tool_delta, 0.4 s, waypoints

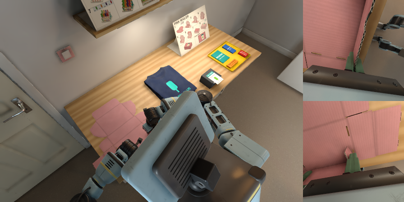R 2 1026 433, -1 100 1, 75 -1 66, 0. L -114 1057 259, -1 100 0, 67 0 -74, 3. Base. Camera 1090, 0 84 54, 100 0 0

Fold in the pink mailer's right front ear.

R477461499500500500501 L500501502499500501497 B500500500
